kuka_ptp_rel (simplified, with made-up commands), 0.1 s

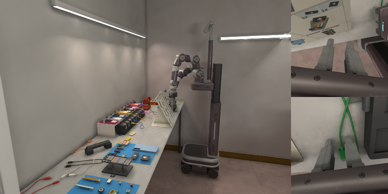R joints -57 76 15 53 0 35 -128, 335 228 820, 0 0 -100, 7 -100 0, 25. L joints 34 18 53 99 1 9 123, 305 352 931, 1 0 -100, -37 -93 0, 25. Torso joints 824. Base. Camera -17 2319 1408, 30 -93 -20, -95 -30 -1

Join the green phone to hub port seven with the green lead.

R: PTP_REL {A1 0.06, A2 0.32, A3 -0.09, A4 -0.26, A5 0.00, A6 0.03, A7 -0.06}
